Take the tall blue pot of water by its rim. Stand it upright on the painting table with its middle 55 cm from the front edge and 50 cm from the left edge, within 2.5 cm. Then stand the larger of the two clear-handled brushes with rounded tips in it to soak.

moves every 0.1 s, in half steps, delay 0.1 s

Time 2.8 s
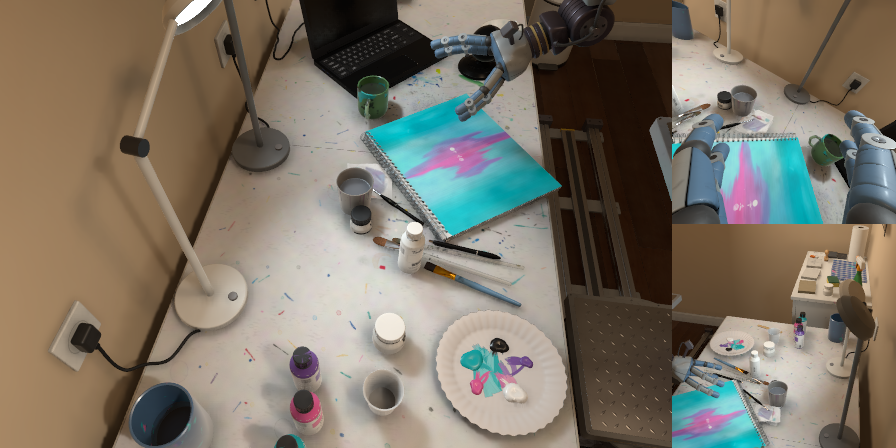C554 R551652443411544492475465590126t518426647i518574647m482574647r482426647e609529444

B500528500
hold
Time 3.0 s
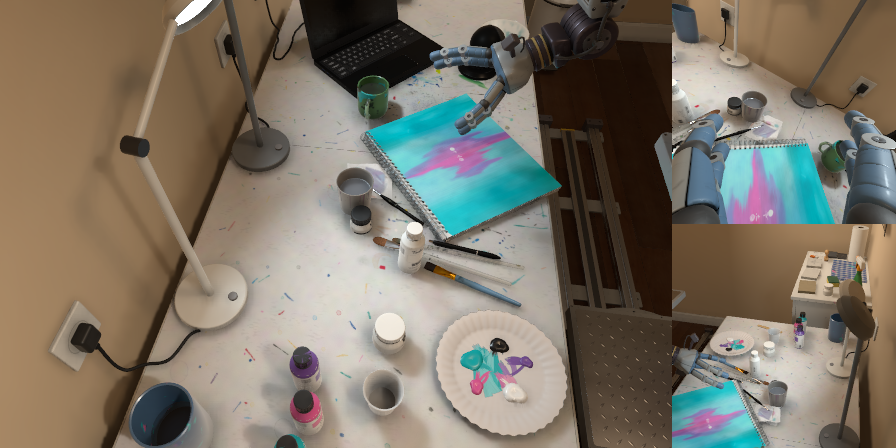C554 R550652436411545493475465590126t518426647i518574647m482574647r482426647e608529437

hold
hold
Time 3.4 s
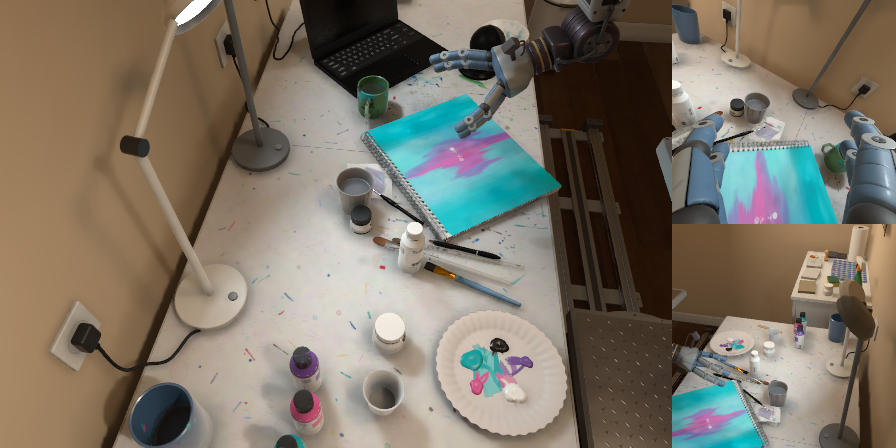C554 R550652437411544492475465590126t518426647i518574647m482574647r482426647e608529437

hold
R494500495495498496500t500502500i500498500m500498500r500502500
R485500486490494492500t500506500i500494500m500494500r500506500
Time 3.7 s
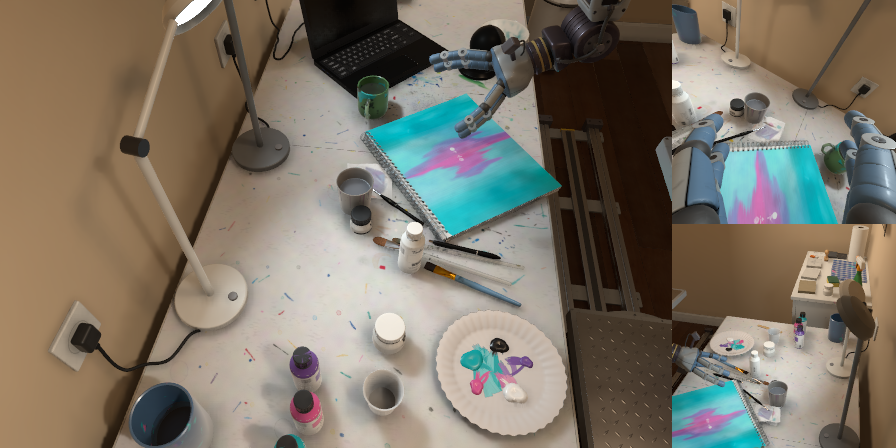C554 R550652437411545492475466591126t518426647i518574647m482574647r482426647e607529437

R476500476481490487500t500509500i500491500m500491500r500509500
R469500466477486482500t500510500i500490500m500490500r500510500
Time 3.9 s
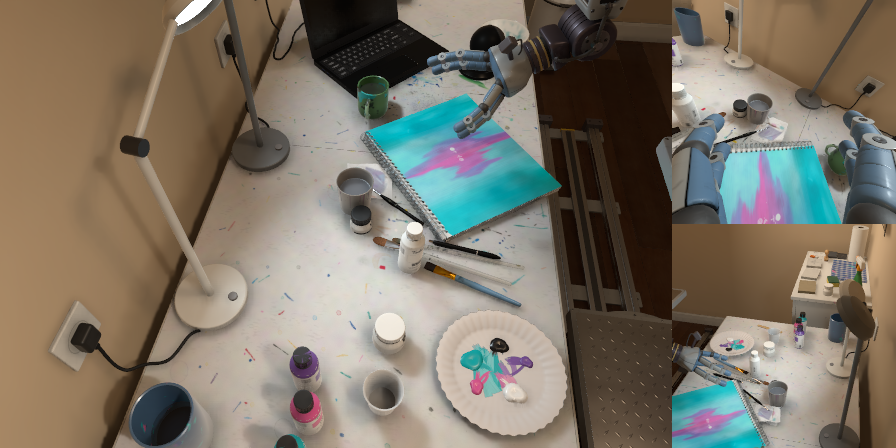C554 R548652434414548486470474592119t518432647i518568647m482568647r482432647e606527435

R464500462477486474500t500509500i500490500m500490500r500510500
R460500460479486471500t500507500i500490500m500490500r500510500
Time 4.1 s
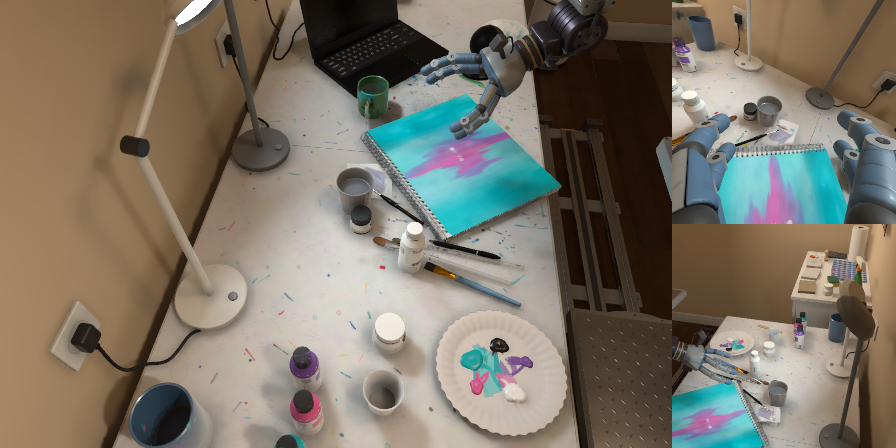C554 R545653431417552479465481592110t518437647i518563647m482563647r482437647e603525431

R457498459483488468500t500506500i500489500m500489500r500511500
R455498456486490466500t500505500i500489500m500489500r500511500
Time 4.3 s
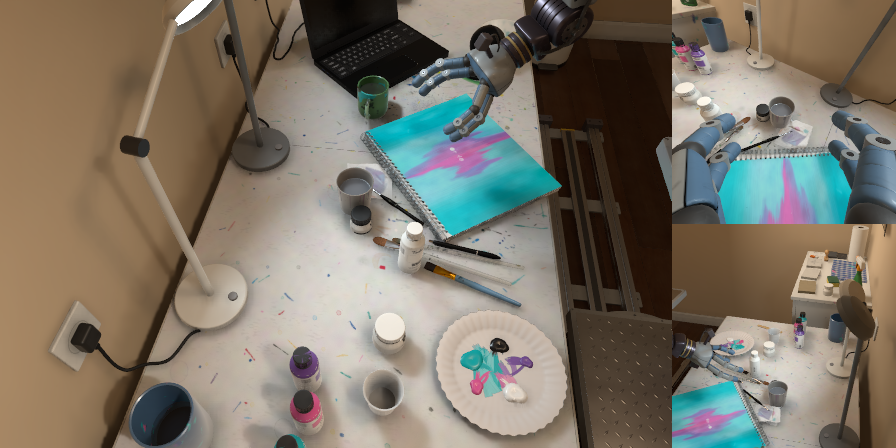C554 R540653425427561470458495591097t518442647i518555647m482555647r482445647e599522425

R456498455492492464500t500506500i500489500m500489500r500511500
R456500455498494465500t500507500i500489500m500489500r500511500
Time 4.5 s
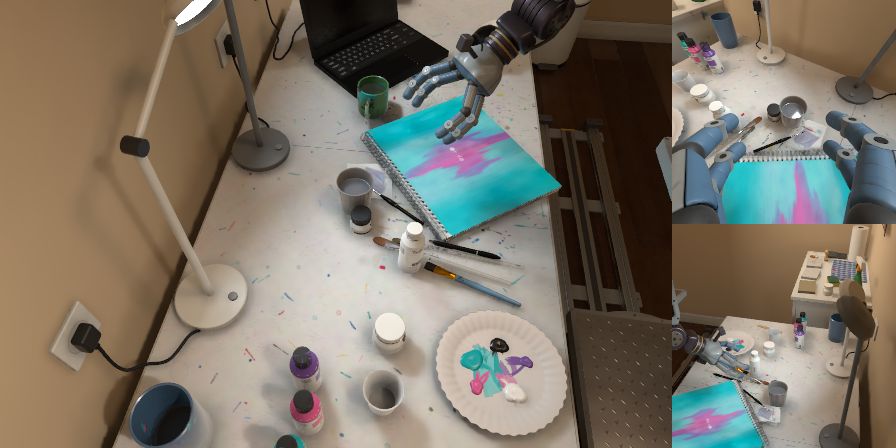C554 R537653421434566466455502590089t518445647i518550647m482550647r482450647e595520419

R458500454501498467500t500508500i500489500m500489500r500511500
R457498452503500469500t500508500i500489500m500489500r500511500
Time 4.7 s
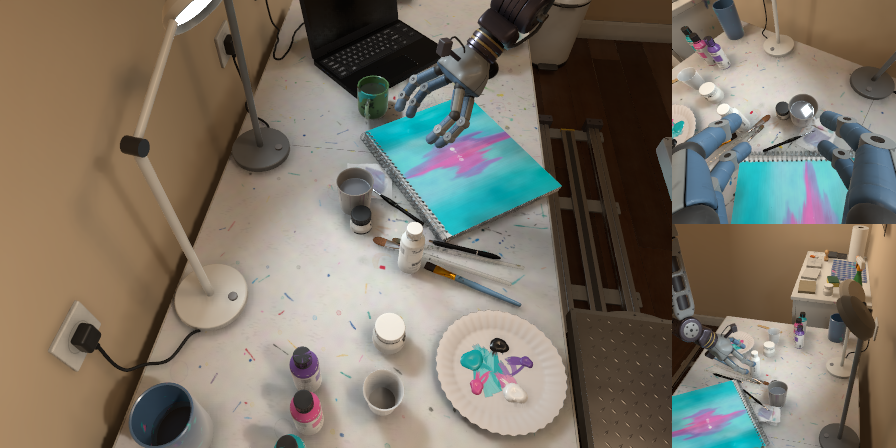C554 R531653416445576465454508589075t518451647i518542647m482542647r482458647e591518413

R457498452507504471500t500509500i500488500m500488500r500512500
R457500452510506473500t500509500i500488500m500488500r500512500
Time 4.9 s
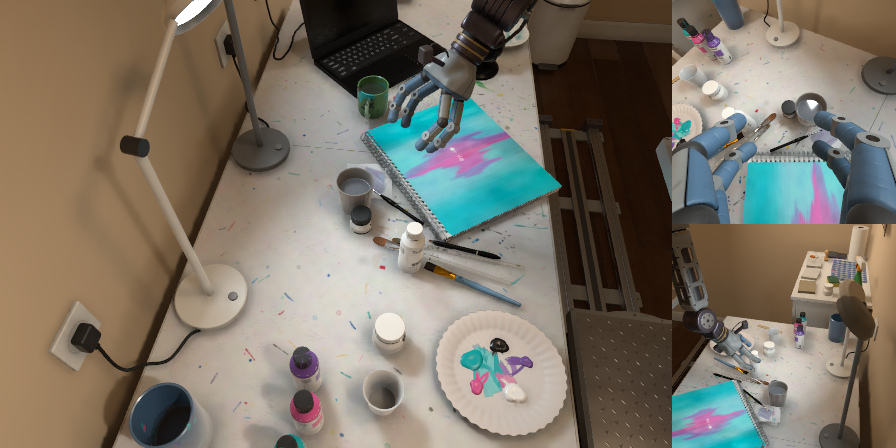C554 R528653412452581466455511589067t518454647i518537647m482537647r482463647e588516406

R458500451513508476500t500509500i500488500m500488500r500512500
R457500452515510480500t500509500i500494500m500494500r500506500
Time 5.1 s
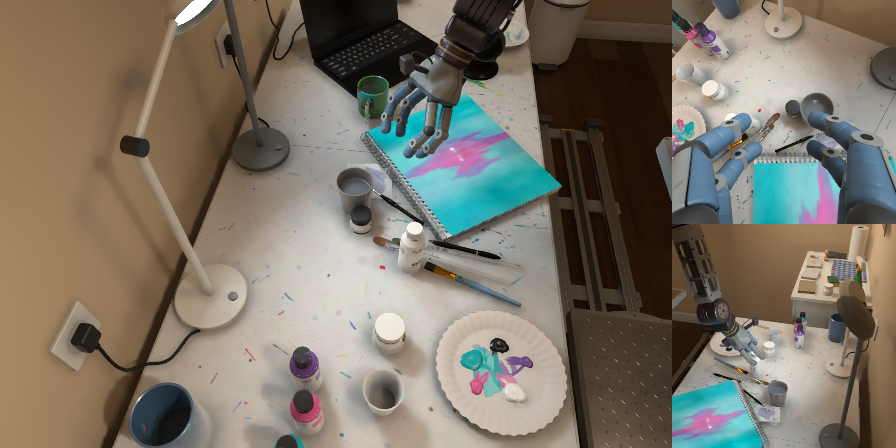C554 R524654407459586470458511590054t518460647i518530647m482530647r482470647e585515400

R458500451516512484500t500510500i500494500m500494500r500506500
R457500449518514487500t500511500
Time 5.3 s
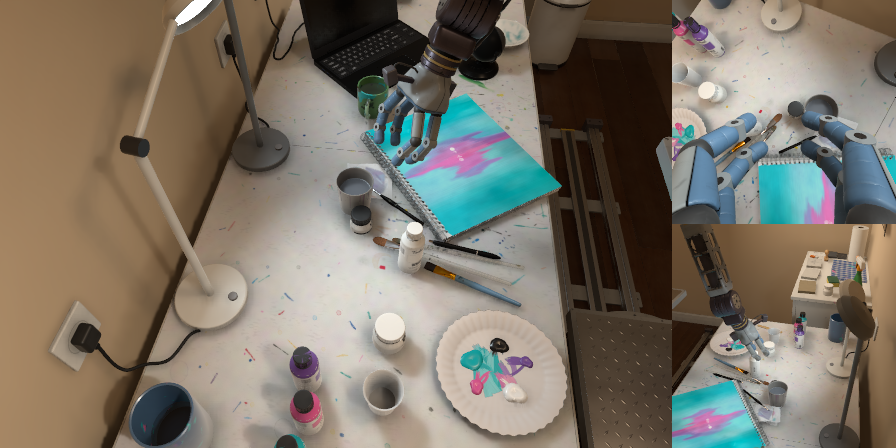C554 R519654401465591479464508593042t518467647i518525647m482525647r482475647e582514393

R457500449516516491500t500502499i500497499m500497499r500503499
R456502448515516497500t500507498i500489497m500489497r500511497
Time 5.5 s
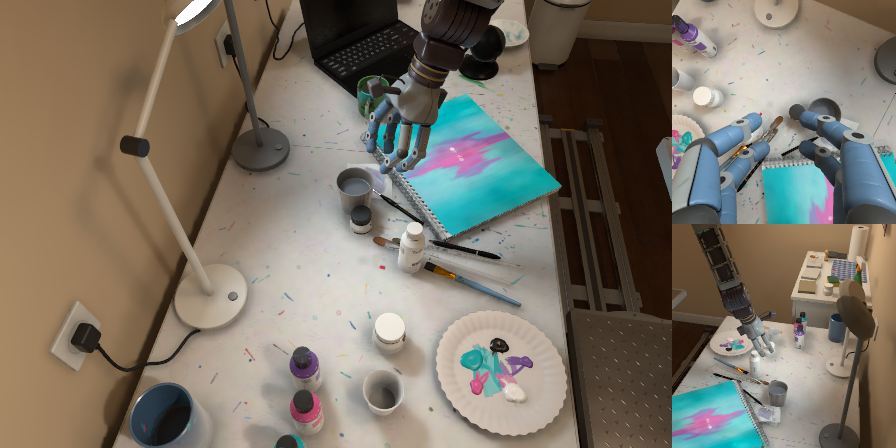C554 R514654396467594486469503595034t518473647i518523647m482523647r482477647e580513387

R458504447513516501500t500502500i500500499m500500499r500500499
R455504446512518504500t500502500i500498500m500498500r500502500
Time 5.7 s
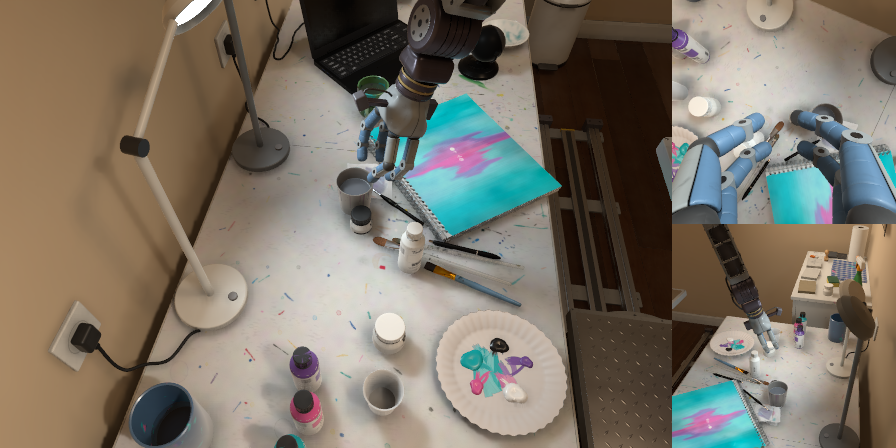C554 R511654392467594491473499596029t518474646i518519646m482519646r482481646e577514381

R454502444509518506500t500506499i500494498m500494498r500506498
R453502443507518510500t500502500i500503501m500503501r500497501
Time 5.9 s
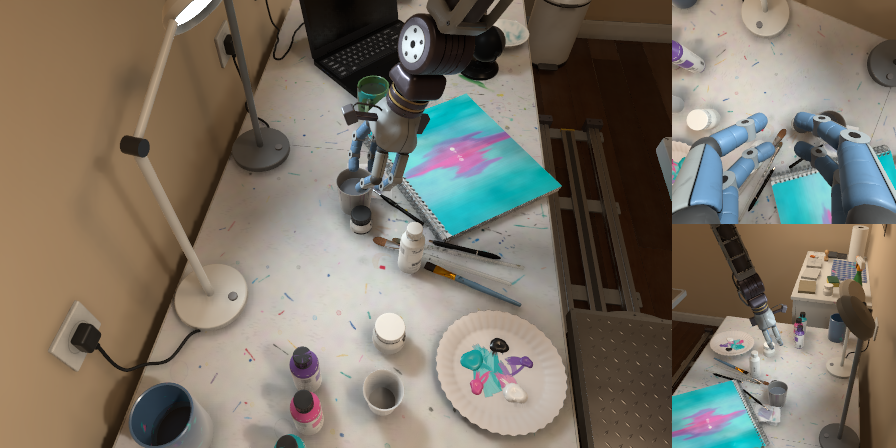C554 R505655386465594499480494598027t518476646i518519646m482519646r482481646e575515376

R451504441504518512500
R450506440502518513500
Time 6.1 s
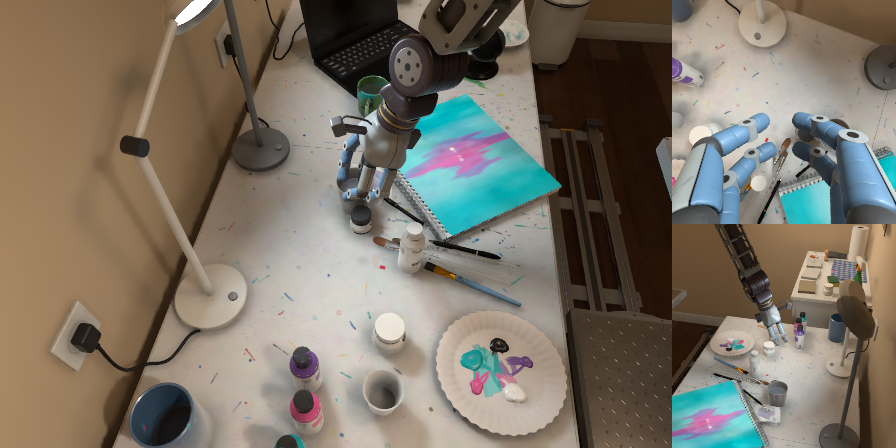C554 R501655381462592502485492599024t518478646i518518645m482518645r482482645e573516371

R448504439498516514500
R445504439494514516500
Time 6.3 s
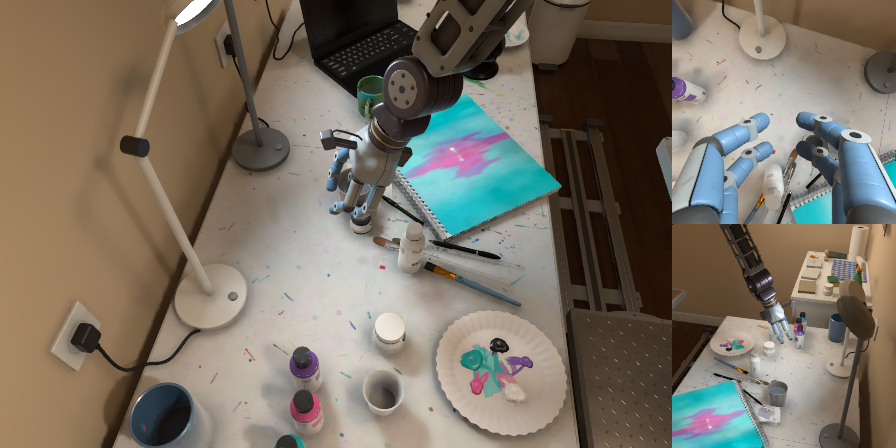C554 R495656373457590505493491599029t518477646i518522647m482522647r482478647e571518366

R441506434491514519500
R437506427485514520500
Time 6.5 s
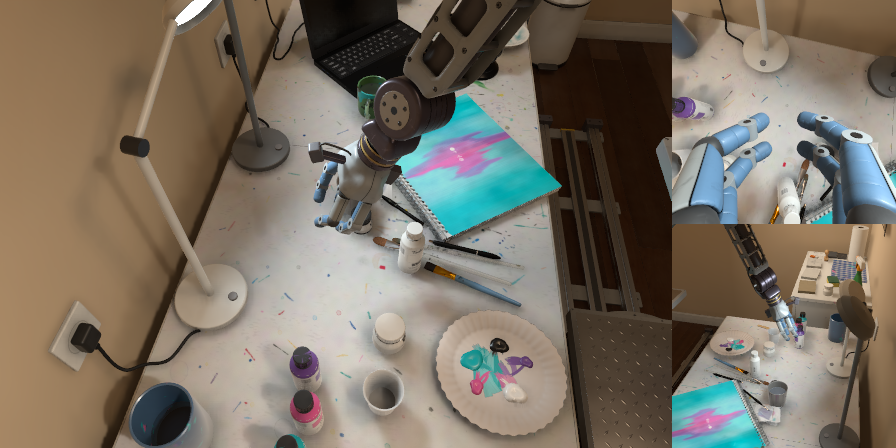C554 R489657367452588506499493600029t518477646i518523647m482523647r482478647e568520362

R433508422481514518500
R430508417480514517500
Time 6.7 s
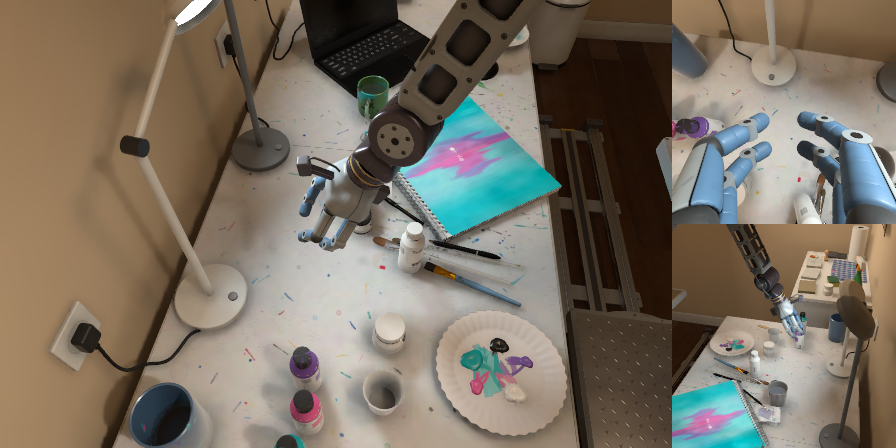C554 R482658359447585503504500600029t518477646i518523647m482523647r482477647e565524358

R429510416480512514500
R427512417479510512500
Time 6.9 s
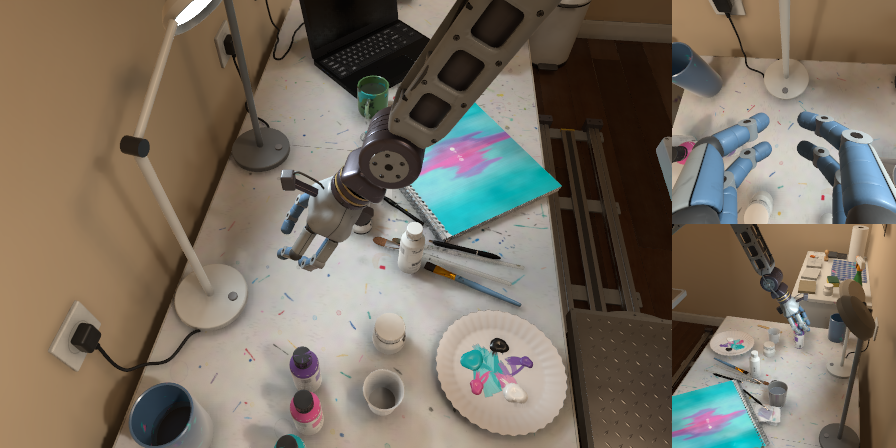C554 R476658353444583500508505600029t518477646i518523647m482523647r482477647e562528354

R427512417480508509500
R426512415482506505500
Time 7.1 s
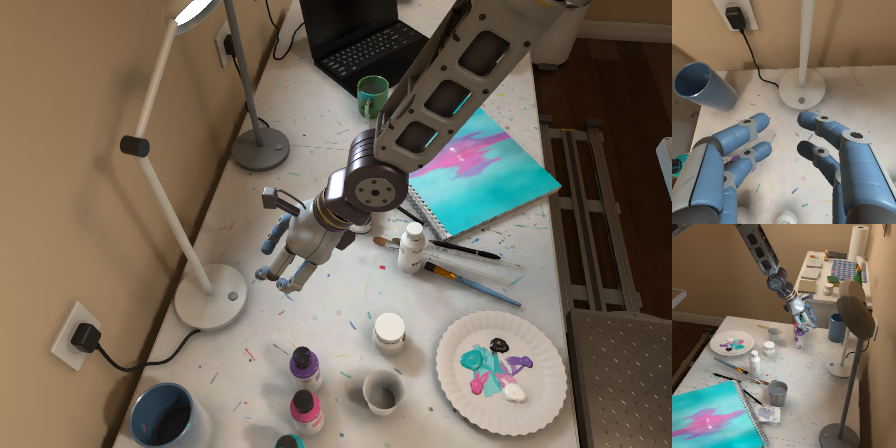C554 R466660342440580496512514598029t518477646i518523647m482523647r482477647e559532350

R427512417485502503500
R427514417487502502500
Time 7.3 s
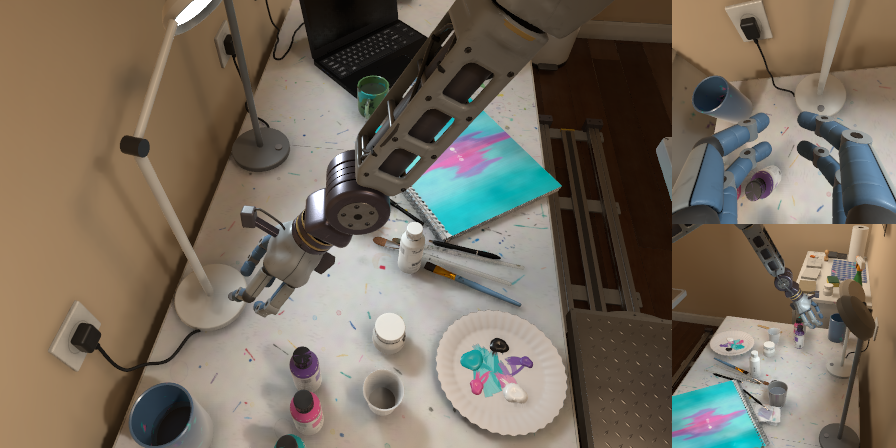C554 R460661335439579493513518597029t518477646i518523647m482523647r482477647e556538346

R429514416488500501500
R428514414492500499500
